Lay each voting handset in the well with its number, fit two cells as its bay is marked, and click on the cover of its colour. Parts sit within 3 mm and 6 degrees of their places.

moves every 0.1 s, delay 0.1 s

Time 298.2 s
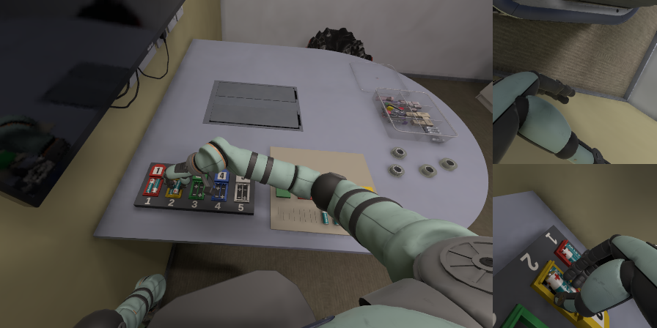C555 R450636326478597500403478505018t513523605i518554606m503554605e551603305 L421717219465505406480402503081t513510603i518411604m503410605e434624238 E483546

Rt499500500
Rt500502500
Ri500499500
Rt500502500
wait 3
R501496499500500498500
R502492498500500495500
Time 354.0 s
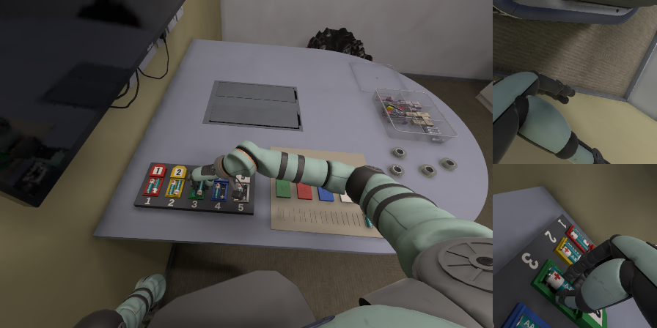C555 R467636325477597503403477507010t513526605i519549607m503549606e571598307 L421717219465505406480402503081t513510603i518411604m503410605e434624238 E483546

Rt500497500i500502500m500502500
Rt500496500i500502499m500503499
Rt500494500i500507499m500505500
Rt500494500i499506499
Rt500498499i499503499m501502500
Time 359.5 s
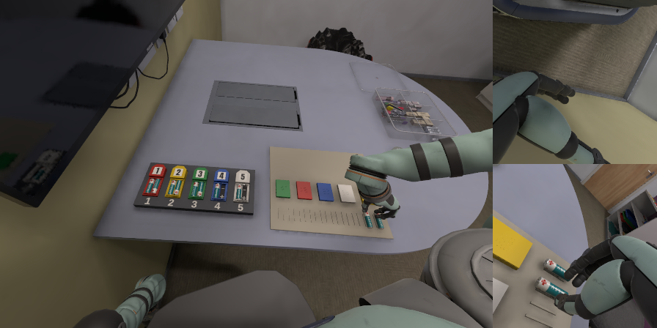C555 R595631305504600498597496476019t512523604i518555605m503555605e616537289 L421717219465505406480402503081t513510603i518411604m503410605e433624238 E483546

R518513496501488500500
R508513498
R502508499
R499503499500500500500
R499499499
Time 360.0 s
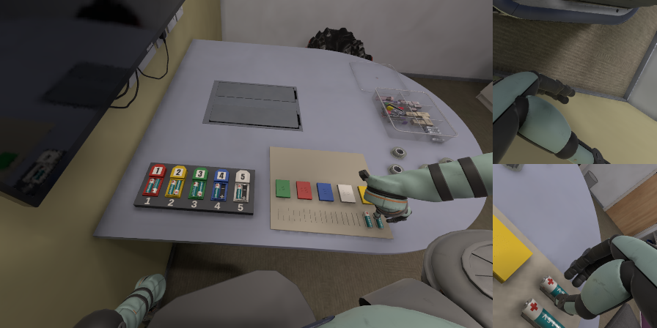C555 R604638304504600500600496495019t512523604i518555605m503555605e618538285 L421717219465505406480402503081t513510603i518411604m503410605e433624238 E483546

hold
hold
hold
hold
R499497499
hold
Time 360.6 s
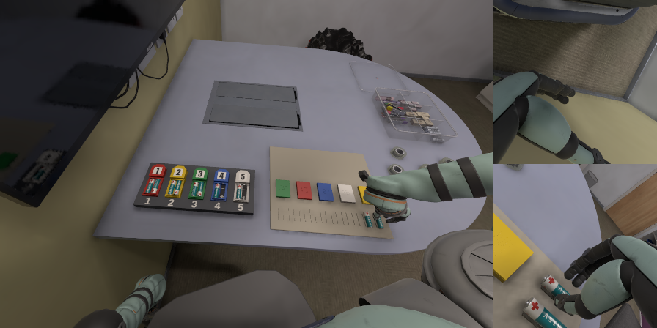C555 R604638304504600500600496495019t512523604i518555605m503555605e618538285 L421717219465505406480402503081t513510603i518411604m503410605e433624238 E483546

hold
hold
R500504499500501499500
R500509499
R500509499
R500506498
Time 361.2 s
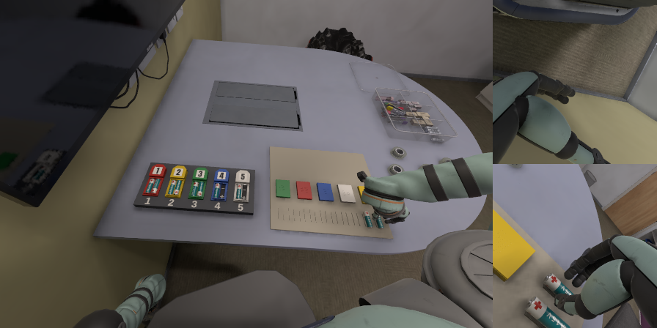C555 R604640304505600500600495494019t512523604i518555605m503555605e618539287 L421717219465505406480402503081t513510603i518411604m503410605e433624238 E483546

hold
R499500499
hold
Rt501500501
Rt501501501i500498500m500497500
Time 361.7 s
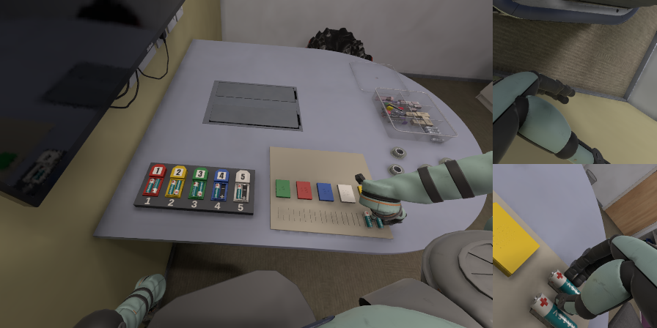C555 R604642304505600500600495494019t512524604i518555605m503555605e617541289 L421717219465505406480402503081t513510603i518411604m503410605e434624238 E483546

Rt500503500i500496500m500495500
Rt500505500i500496500m500495500
Ri500495500m500494500
Rt501505500i500499500m500499500
Rt501506500i500501500
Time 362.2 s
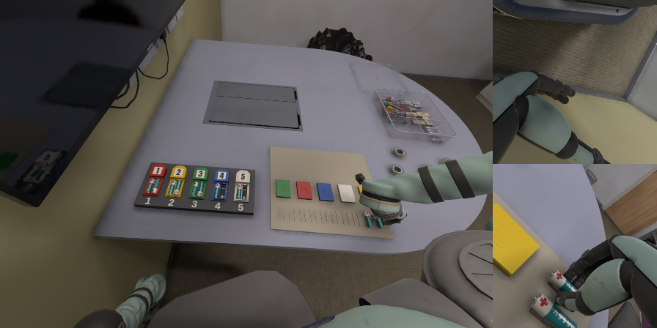C555 R604642304505600500600495494012t512526605i518551606m503551606e617541288 L421717219465505406480402503081t513510603i518411604m503410605e434624238 E483546

Rt501505499i500497499m501497499
Rt501509497i500493498m501495498
Rt501513495i500489497m501493497
Rt501514495m500493497
Ri499491497
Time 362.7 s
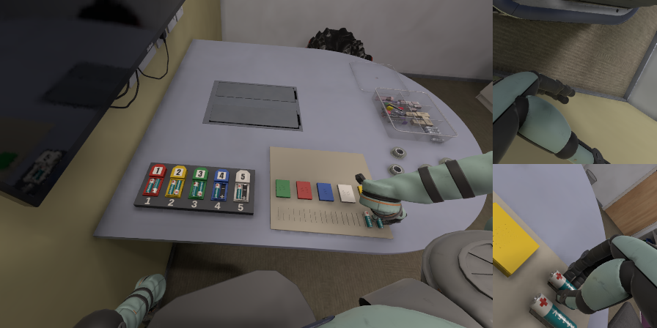C555 R604642304505600499600495494009t512528605i518550605m504551605e617541288 L421717219465505406480402503081t513510603i518411604m503410605e433624238 E483546

hold
hold
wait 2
R500499499
R500497499
R499491499
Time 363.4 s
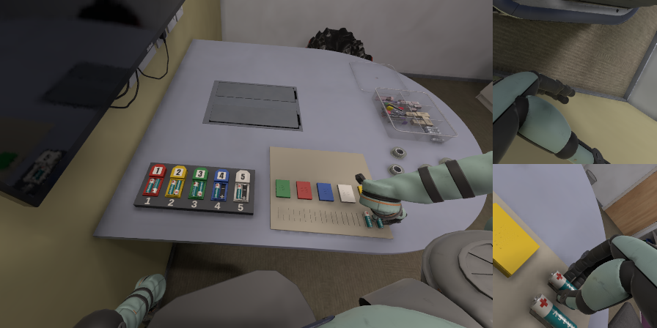C555 R604642304505600500600495494009t512528605i518550605m503550605e617541288 L421717219465505406480402503081t513510603i518411604m503410605e433624238 E483546

R498484499500501500500
R497478499500503499500
R493474500501505499500
R484481502501511499500
R475490503500518499500
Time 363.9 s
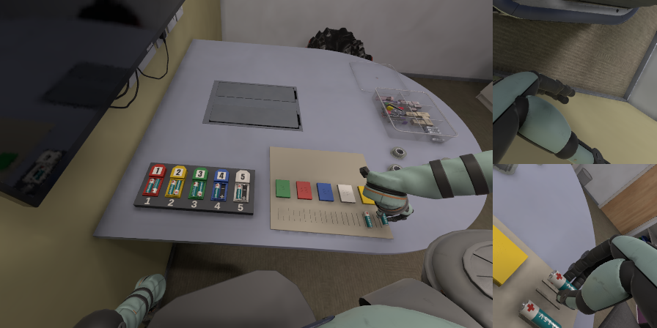C555 R602633304506600500599494490009t512528605i517550605m503550605e619536284 L421717219465505406480402503081t513510603i518411604m503410605e433624238 E483546

R466496505500525499500e482511533
R460498507500530498500
R457499507500532498500
R457499506500532498500
R457499505500532499500
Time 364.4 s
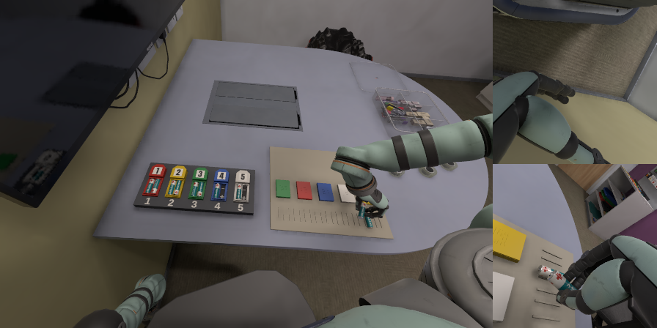C555 R584631307508600497583492445009t512528605i517550605m503550605e610542299 L421717219465505406480402503081t513510603i518411604m503410605e434624238 E483546

R457499506499533499500
R457499506499533499500
R457499507499532499500
R457499507499532499500
R457499506499533499500
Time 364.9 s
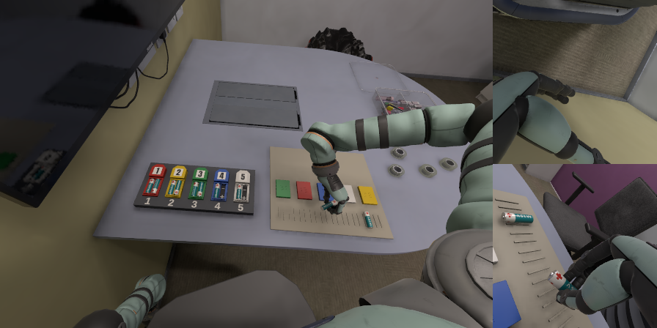C555 R561631311508599490537488408009t512528605i517550605m503550605e600552309 L421717219465505406480402503081t513510603i518411604m503410605e434624238 E483546

R458499506499533500500
R458499506499533500500
R458500507499533500500
R458500507499533500500
R459500506499533500500
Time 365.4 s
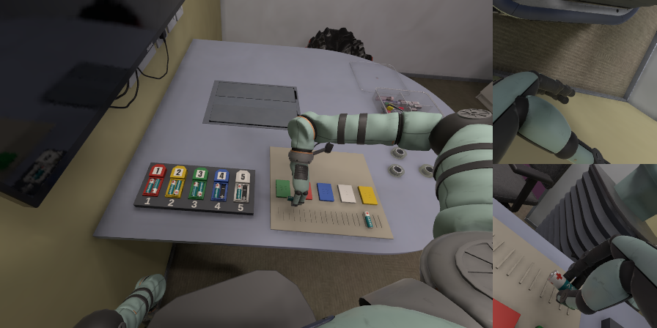C555 R537631314502599484476485404009t512528605i517550605m503550605e595562311 L421717219465505406480402503081t513510603i518411604m503410605e434624238 E483546

R459499506499533501500e498515498
R458499506499533501500
R458500506499533501500
R459500507499533502500
R458499506500534502500
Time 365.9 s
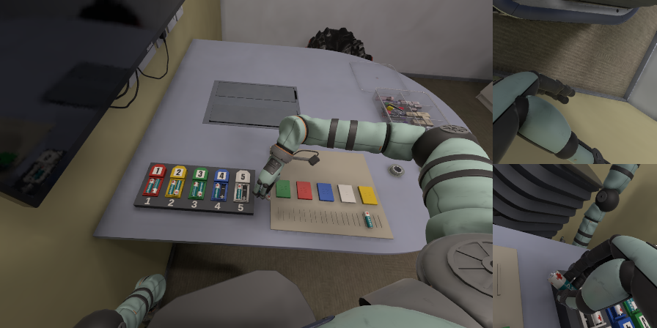C555 R514631318492598483426483436009t512528605i517550605m503550605e593570311 L421717219465505406480402503081t513510603i518411604m503410605e434624238 E483546

R458499506500534502500
R460500506500532502500
R464501505500529502500
R469503504500525502500
R478506502501517502500
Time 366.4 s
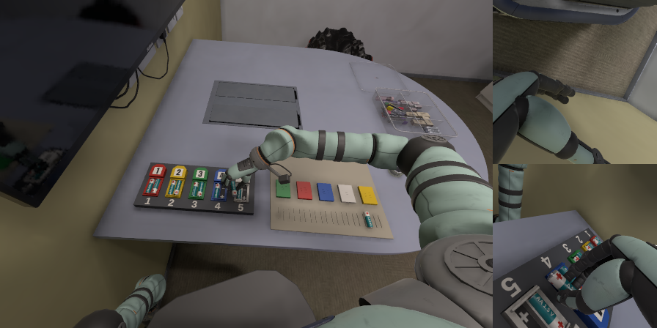C555 R492632322482598488403480489009t512528605i517550605m503550605e589577311 L421717219465505406480402503081t513510603i518411604m503410605e434624238 E483546

R488508500501509502500t502514495m500495498
R495505500501504501500
hold
hold
hold
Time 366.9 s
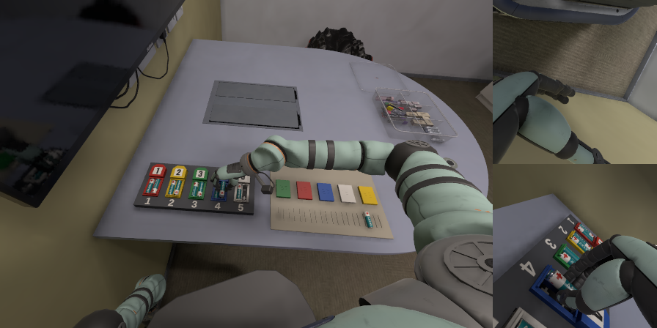C555 R485635323478597492402479506009t512528604i517550605m503550605e586581311 L421717219465505406480402503081t513510603i518411604m503410605e434624238 E483546

hold
hold
R501499499
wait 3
R499499498501502500500
R499499498502504501500
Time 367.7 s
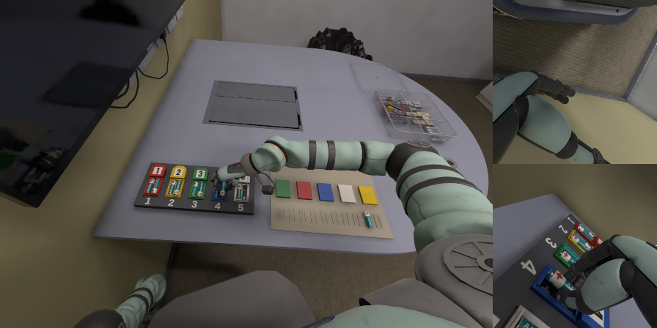C555 R485635323478597492402478505009t512528604i517550605m503550605e586581311 L421717219465505406480402503081t513510603i518411604m503410605e434624238 E483546

R499500498e501509495
R500502499e499510495
R500502500
R500501500501500500500
R499501499505500499500e500507496
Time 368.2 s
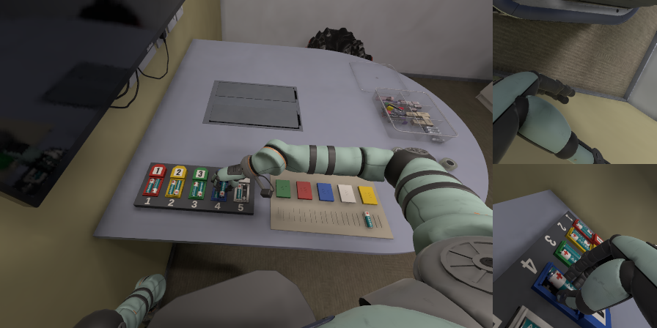C555 R485636323477597495403478508009t512528604i517550605m503550605e587584309 L421717219465505406480402503081t513510603i518411604m503410605e434624238 E483546

R499501497509500499500e501513492
R500500498507500500500
hold
R500499499
hold
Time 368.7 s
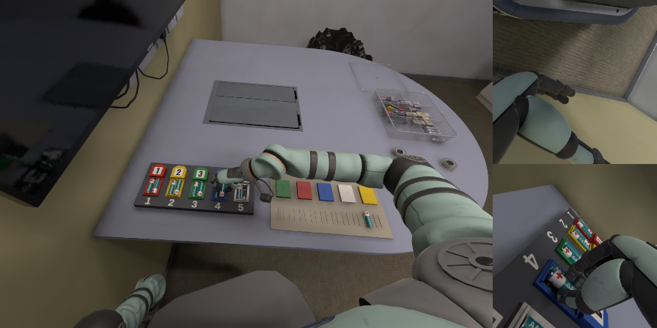C555 R485637323478597503403477506009t513529604i517550605m503550605e587588307 L421717219465505406480402503081t513510603i518411604m503410605e434624238 E483546

Rt501510497i500493497m500496499
Rt500504499i500497499m500499500
R500500499t500499500i500501500m500501500e499506496
Ri500501500
Rt500498500i500501500m500502499
Rt500496500i500502500m500502499
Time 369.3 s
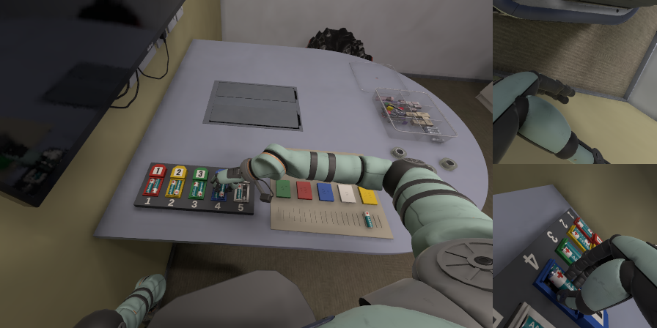C555 R485637323478597503403478506011t513528604i518552606m503552606e587589306 L421717219465505406480402503081t513510603i518411604m503410605e434624238 E483546

Rt500495500i500503499m500503499
Rt500494501m500502500
Rt500494501
Rt500493501i500501500
Rt500493501i500500501
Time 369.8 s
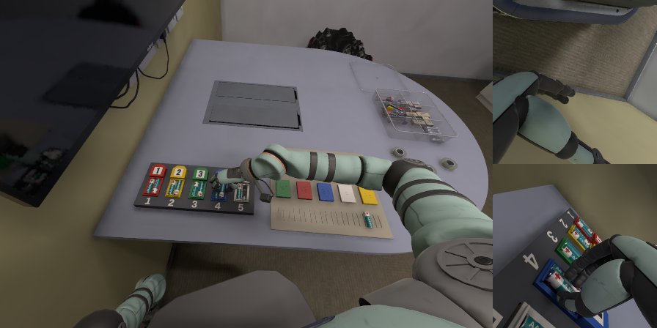C555 R485637323478597503403478506016t513527604i518555605m503555605e587589306 L421717219465505406480402503081t513510603i518411604m503410605e434624238 E483546

Rt500493501
Rt500497500
Rt500502500
R500498499
R500494499500495498500t500503500e497496504
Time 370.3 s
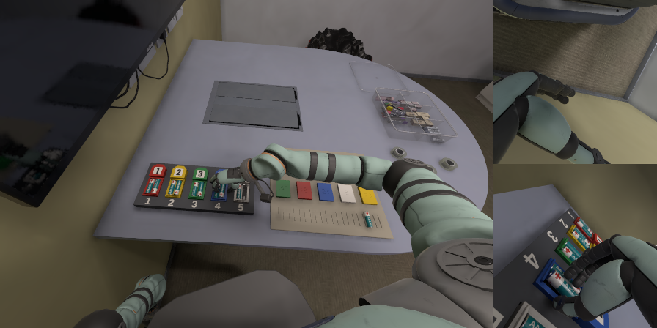C555 R485637323478597503403477506022t513521604i518555606m503555605e587589306 L421717219465505406480402503081t513510603i518411604m503410605e434624238 E483546

R501490499500490496500
R505490500500486495500
R509492501500484495500m501500500
R508496502499484495500
R504501502499485495500
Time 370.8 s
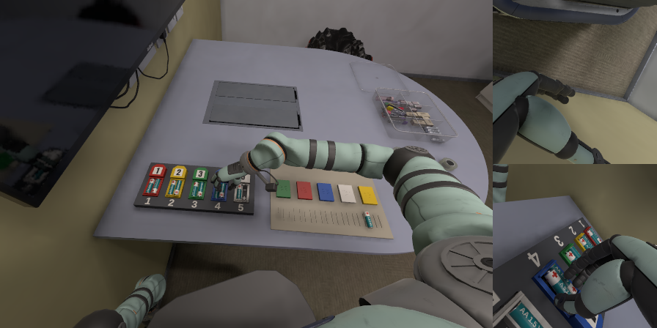C555 R487634323484599500402484487019t513524604i518555606m503555605e586583310 L421717219465505406480402503081t513510603i518411604m503410605e434624238 E483546

R501505500500490496500
R500509499
R500511499
R501515500i500501500
R500512500
